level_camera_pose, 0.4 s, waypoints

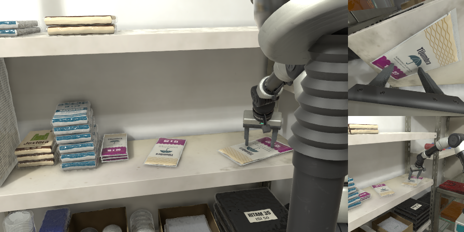R 326 475 1078, 13 85 50, -97 0 26, 85. Camera 1602, -1 31 95, 100 2 0
R582619519513585550403500526085

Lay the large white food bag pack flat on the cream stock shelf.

R581621519
